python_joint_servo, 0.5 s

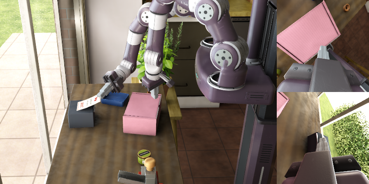R joints 5 66 29 71 -70 -68 -57, 558 -36 119, 46 84 -30, 44 8 89, 0. L joints -28 29 32 113 98 18 -117, 319 -28 139, -2 -34 -94, -74 -62 24, 0. Torso joints 787. Base. Camera 268 1317 871, 8 -88 -47, -100 -9 0
right.servo_j([0.085, 1.160, 0.509, 1.246, -1.230, -1.184, -0.995])
right.gripper.move(0.000)
left.servo_j([-0.492, 0.512, 0.554, 1.971, 1.714, 0.321, -2.049])
left.gripper.move(0.000)
torso.move(0.787)
base.move(0.000, 0.000, 0.000)

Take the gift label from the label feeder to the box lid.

right.servo_j([0.088, 1.009, 0.532, 1.364, -1.241, -1.182, -0.980])
left.servo_j([-0.491, 0.514, 0.552, 1.969, 1.712, 0.321, -2.047])
